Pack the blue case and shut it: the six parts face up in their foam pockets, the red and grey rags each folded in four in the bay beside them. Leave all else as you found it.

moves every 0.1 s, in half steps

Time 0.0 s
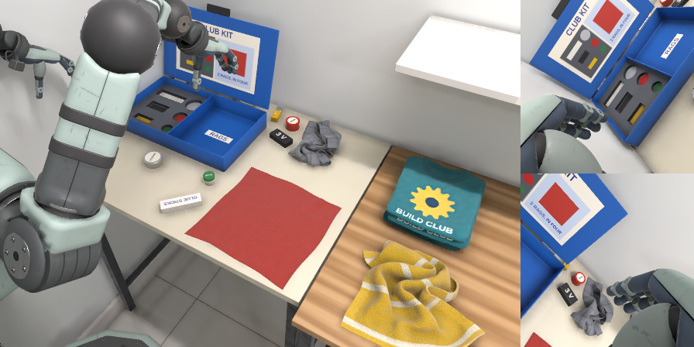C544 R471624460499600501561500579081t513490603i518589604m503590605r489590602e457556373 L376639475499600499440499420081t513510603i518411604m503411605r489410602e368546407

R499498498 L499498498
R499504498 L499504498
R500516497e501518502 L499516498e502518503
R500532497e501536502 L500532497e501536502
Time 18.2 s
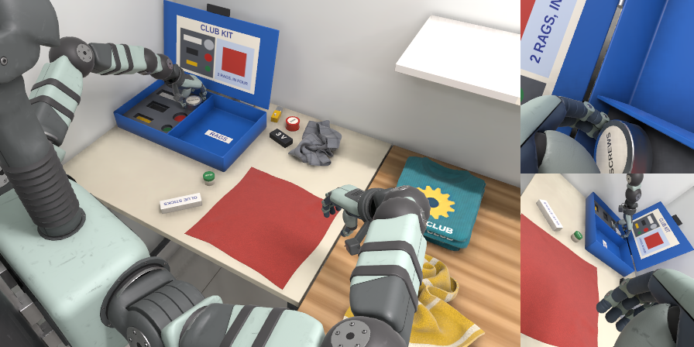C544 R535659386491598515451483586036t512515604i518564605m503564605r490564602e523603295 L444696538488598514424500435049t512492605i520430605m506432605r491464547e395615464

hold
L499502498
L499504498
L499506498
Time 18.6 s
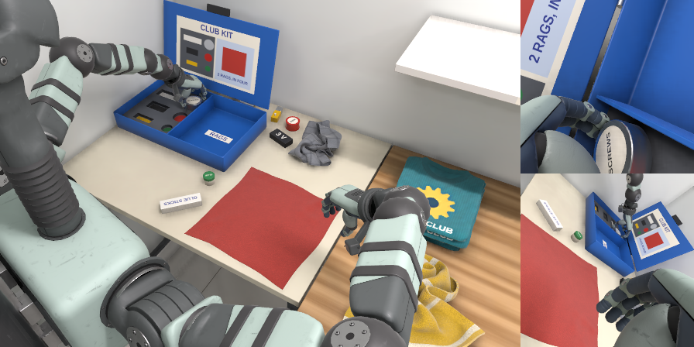C544 R535659386491598515451482586036t512515604i518564605m503564605r490564602e523603295 L444696538488598514424500435049t512492605i520430605m506432605r491464547e395615464

hold
L497508500
L497510500
L497500500
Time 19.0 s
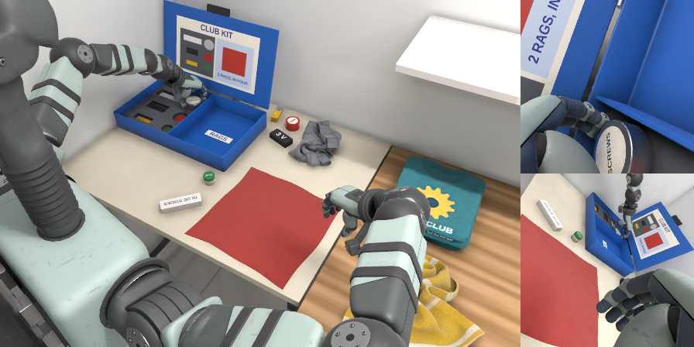C544 R535659385491598515451482586036t512515604i518564605m503564605r490564602e523603295 L444696538488598514424500435048t511492604i520430605m506432606r491464547e395615464

hold
hold
hold
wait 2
L498498501
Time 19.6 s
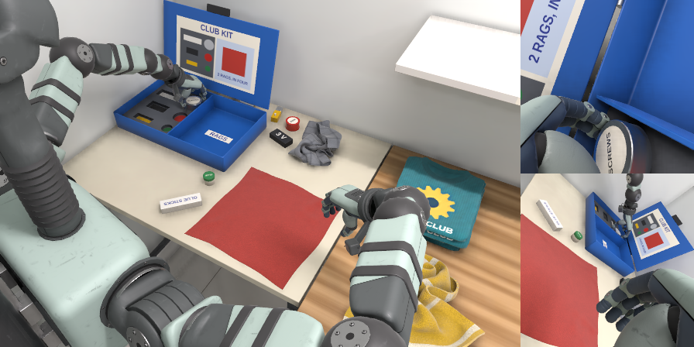C544 R535659386491598515451482586036t512515604i518564605m503564605r490564602e523603295 L444696538488598513424500435048t512492605i520430605m506432606r491464547e395615464

L498496501
L500496503
L498496504
L498498504
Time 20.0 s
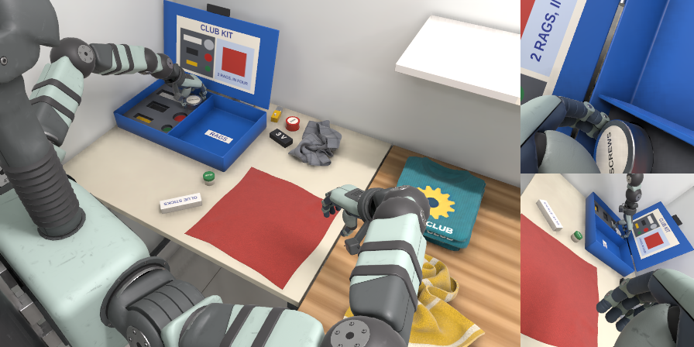C544 R535659386491598515451483586036t512515604i518564605m503564605r490564602e523603295 L444696539488598514424500435049t513492605i520430605m506432606r491464547e395615464

L500500503
L500502500505500496500
L499504498508500494500
L498506497506500495500
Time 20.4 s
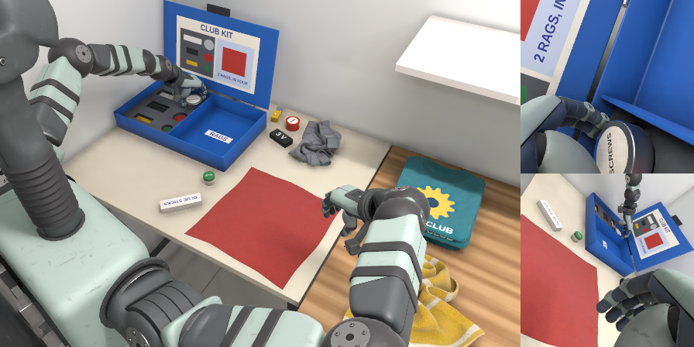C544 R535659385491598515451482586036t512515604i518564605m503564605r490564602e523603295 L444696539491598517424504435049t512493605i520431605m506432605r491464547e394615465

L498508497503500498500
Lt503485499i500505500m499507498
hold
hold
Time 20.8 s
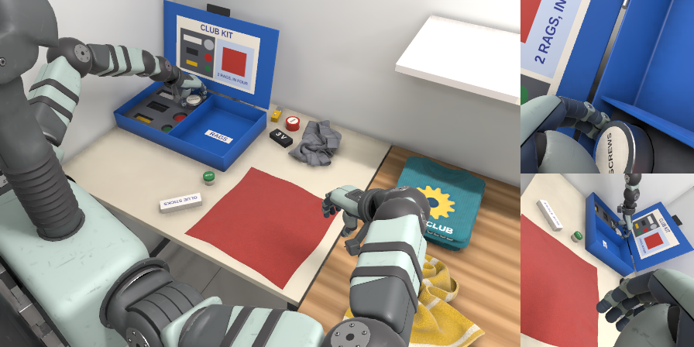C544 R535659385491598515451482586036t512515604i518564605m503564605r490564602e523603295 L444696539491598518424505435049t511493604i520431606m505432605r491464547e394615465

Lt502492500i500503500m500503500
L496506498t499500500i499500500m501500500
Lt500501500i500499500m501499500
L494504499
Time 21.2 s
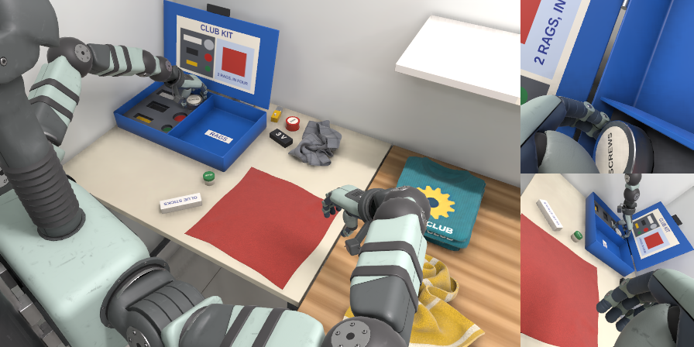C544 R535659386491598515451482586036t512515604i518564605m503564605r490564602e523603295 L444696539491598518424505436051t511494604i520429606m506431605r491464547e394615465

Lt501501500i500499500m500499500
L494498499t501502500i500499500
L494476499t501506500i500495500m499495500
L498448497t501509500i500492500m500491500r500501504
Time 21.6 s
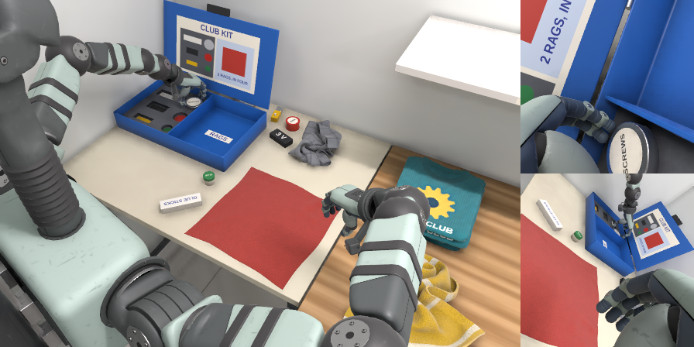C544 R535659386491598515451483586036t512515604i518564605m503564605r490564602e523603295 L444693539491598518424505435058t512497604i520426606m505428605r491464547e393614464

L500424480500496500500t501505500i500494500r500502505
L501422459499490498500t501501500i500498500m500496500r500502506
L503448429499478498500r500501505
L503480406499468498500
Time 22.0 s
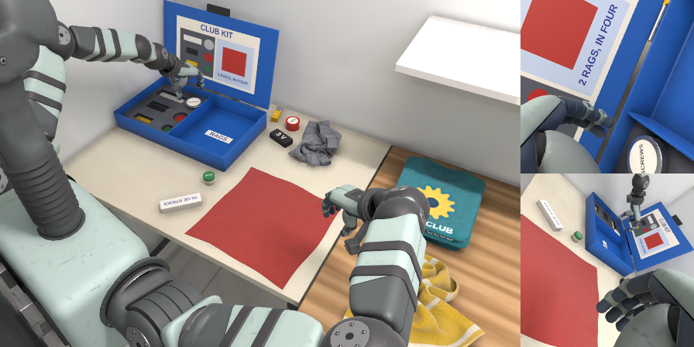C544 R535659386491598515451483586036t512515604i518564605m503564605r490564602e523603295 L444681529490598516432505427066t513500604i520422606m505422605r492467554e390602459

L503500394498466501500t500499500
L502506392497464500500
L502508389497464500500
L502508389497464500500
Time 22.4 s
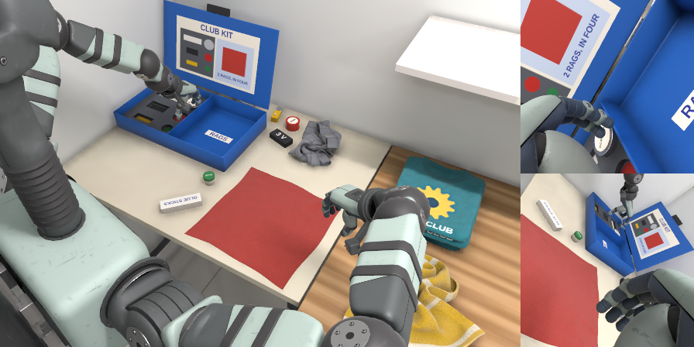C544 R535659386491598515451483586036t512515604i518564605m503564605r490564602e523603295 L444682506486598512452505412065t513500604i520422606m505422605r492466555e392592452

L502506389497466500500
L503506391496464501500
L503506391496464501500
L502508389497464500500
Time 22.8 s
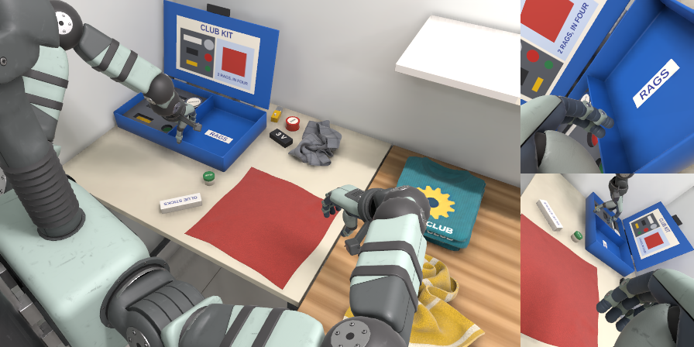C544 R535659386491598515451483586036t512515604i518564605m503564605r490564602e523603295 L445684484483598507476503403065t513500604i520422606m505422605r492466555e403586444

L501508388496464498500
L500508390496464498500e563494458
L500508390497464500500
L499508392496464501500
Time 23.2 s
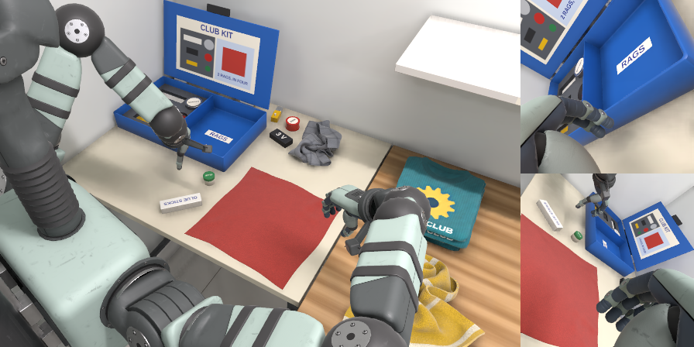C544 R535659386491598515451482586036t512515604i518564605m503564605r490564602e523603295 L445685461483598502501502400065t513500604i520422606m505422605r492466555e417584434

L500508390496464501500
L500506396497464500500
L497506416497470500500
L497504438497478500500
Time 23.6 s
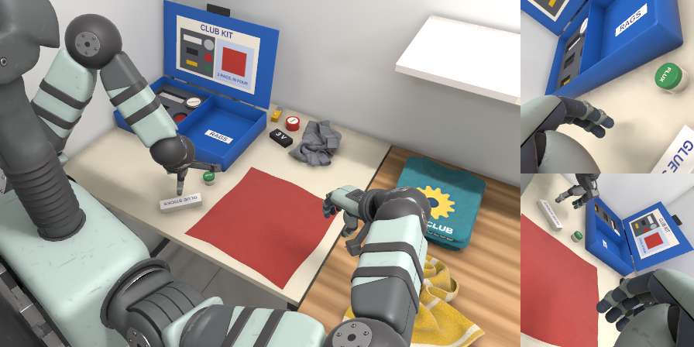C544 R535659385491598515451482586036t512515604i518564605m503564605r490564602e523603295 L445686441483598497524501403065t513500604i520422606m505422605r492466555e426584424

L498502468
hold
hold
hold
hold
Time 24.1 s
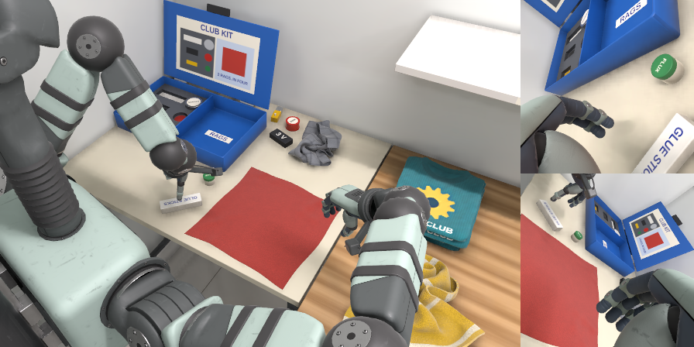C544 R535659386491598515451482586036t512515604i518564605m503564605r490564602e523603295 L445687439483598496526501403065t513500604i520422606m505422605r492466555e428584422

hold
L497500502
hold
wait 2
L497520500500498500500t500496500i500502500m500503500
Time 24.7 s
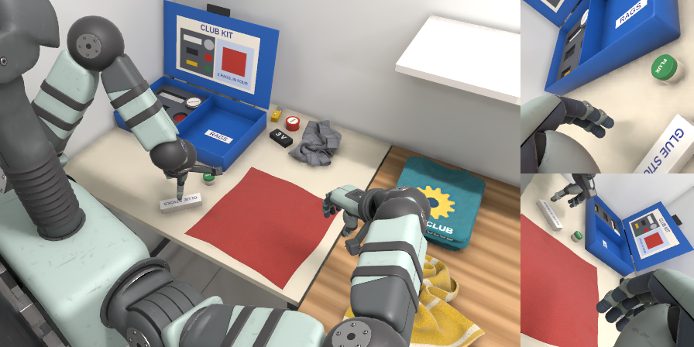C544 R535659386491598515451482586036t512515604i518564605m503564605r490564602e523603295 L445687439483598496526501403065t513500604i520422606m505422605r492466555e428584422

L497542500t500493500i500505500m500507500
L496556501t500495500i500508500m500510500
L496554501t500495500i500504500m500505500
L496546501t500495500i500503500m500504500
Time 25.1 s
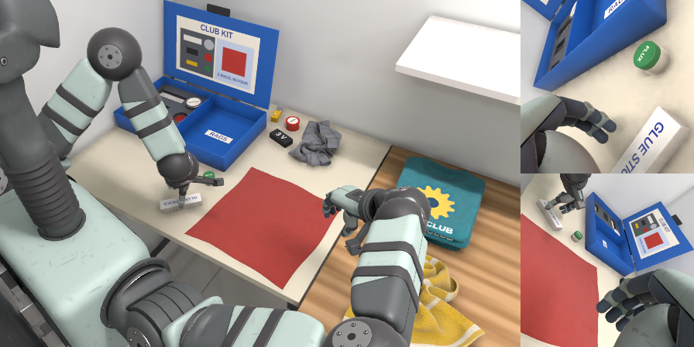C544 R535659386491598515451482586036t512515604i518564605m503564605r490564602e523603295 L445697439483598496527501404052t513494604i520429606m505430606r492466555e435591424

L497536500i500504500
L497518500t500497500i500502500m500503499
L497506500499498498500t500499500m500501500
Li500500499
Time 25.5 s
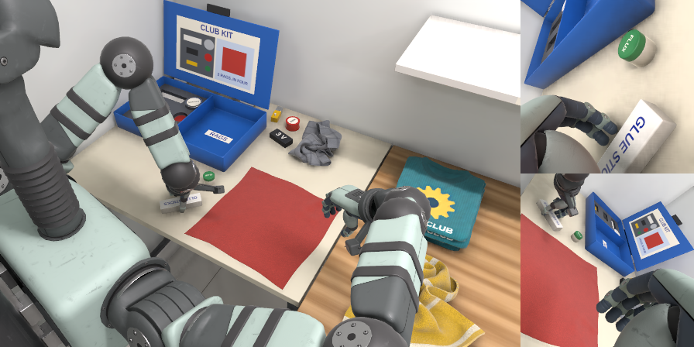C544 R535659385491598515451482586036t512515604i518564605m503564605r490564602e523603295 L445701439483598496527500404045t513490604i520431606m505433605r492466555e438595425

Li500501500
Lt500499500m500502500
Lt500495500i500505500m500505500
Lt500492500i500508500m500509500
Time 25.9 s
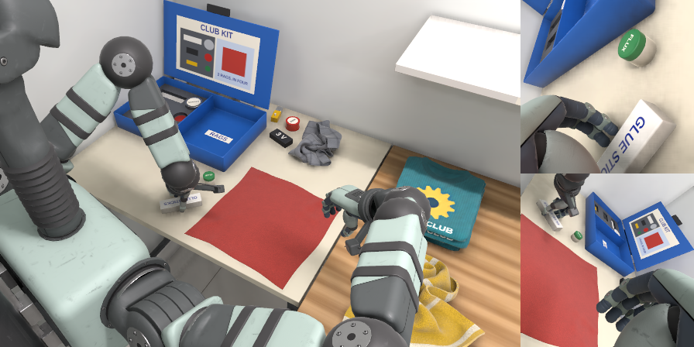C544 R535659386491598515451482586036t512515604i518564605m503564605r490564602e523603295 L445702439483598495528500404039t513487605i520434605m505436606r492466555e438595425

Lt500490500i500510500m500510500
Lt500489500i500511500m500511500
Lt500489500i500506500m500506500
Lt500499500i500501500m500502499
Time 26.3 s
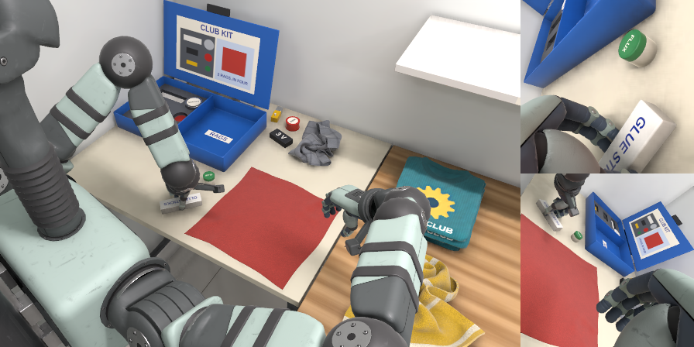C544 R535659386491598515451482586036t512515604i518564605m503564605r490564602e523603295 L445701439483598495528500404026t513481606i520442606m505443607r492466555e438595425

Lt500494498i499502499m500504498r500500499
Lt501491497i499504498m500505497r500500497
hold
Lt500489498i500506499m500507498
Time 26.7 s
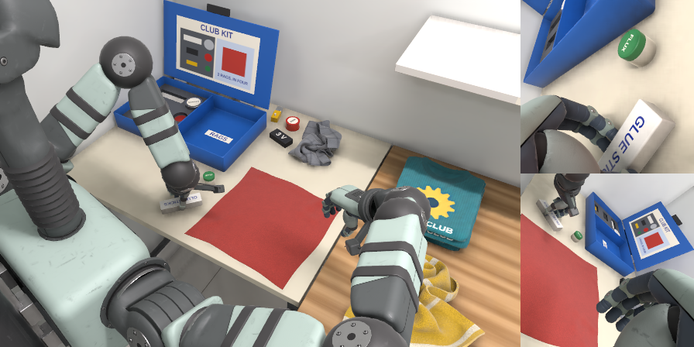C544 R535659386491598515451482586036t512515604i518564605m503564605r490564602e523603295 L445702439483598495528500404026t513481605i520443605m505443605r492466552e438595425

Lr500500498
Lr500500498
L497494500502502499500
L497472500503506500500t501489498r500500498
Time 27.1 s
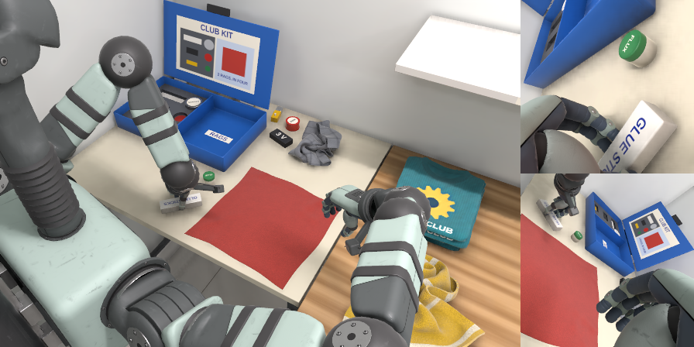C544 R535659386491598515451482586036t512515604i518564605m503564605r490564602e523603295 L445701439483599496527501404025t513482605i520444605m506444606r492466550e437594425

L497444502503510500500e465460492
L496418514503516500500e443442492
L492408529506520501500i499504499m499506498r500499498e428438493
L486430560506522501500e431454509
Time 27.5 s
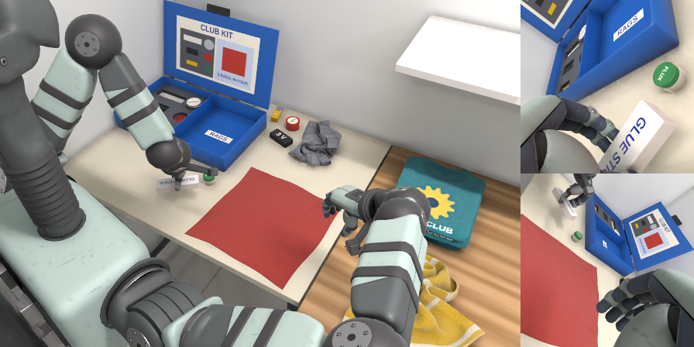C544 R535659385491598515451482586036t512515604i518564605m503564605r490564602e523603295 L444684444483598501515504401026t513482605i520443605m505444606r492466548e427583423

L481462589506522501500e439480533
L480484607506522501500
L478496611506520501500r500499499
L477500610506518501500
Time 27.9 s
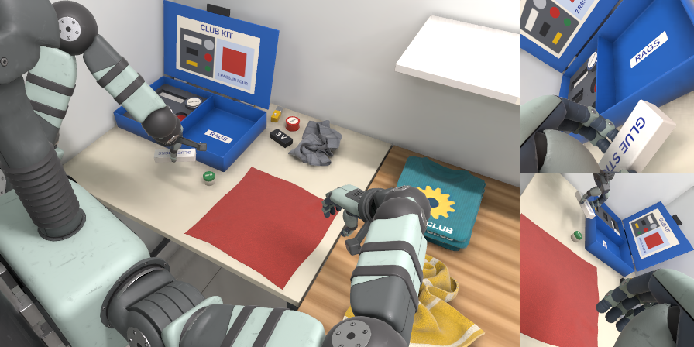C544 R535659386491598515451482586036t512515604i518564605m503564605r490564602e523603295 L440682466482598506500506400026t513482605i520443605m505444606r491465547e414581432

L474500607506518501500
L476498608507520502500
L476498608507520502500
L477498610506520501500
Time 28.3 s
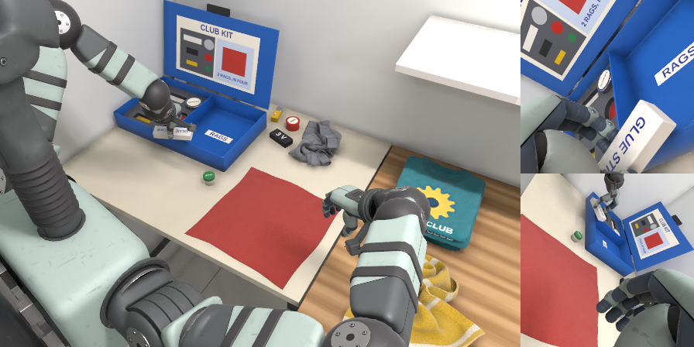C544 R535659386491598515451482586036t512515604i518564605m503564605r490564602e523603295 L436682488482598512486509401026t513482605i520443605m505444606r491464547e403585442

L476498608506518501500
L476498608506518501500e444530542
L476498608506520501500e447534539
L477498607506520501500e456534535
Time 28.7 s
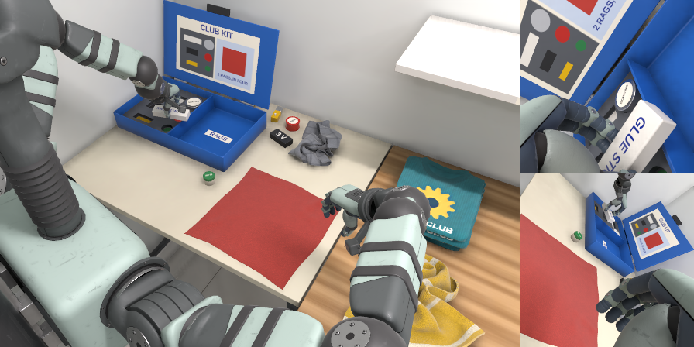C544 R535659386491598515451482586036t512515604i518564605m503564605r490564602e523603295 L432682511484597517473512404026t513482605i520443605m505444606r491464547e391590450

L477498607507520502500e468536530
L477498607507520502500
L476498605506520501500
L477498607506520501500
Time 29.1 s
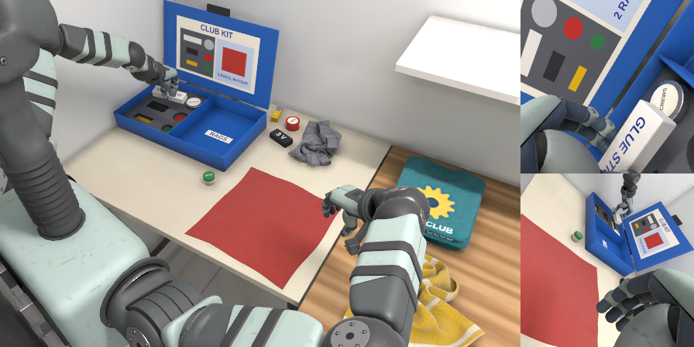C544 R535659386491598515451482586036t512515604i518564605m503564605r490564602e523603295 L427682534486596522460515410026t513482605i520443605m505444606r491464547e385598456

L476500603506518501500
L481514589506516501500
L485530568503514500500
L490542539503508500500
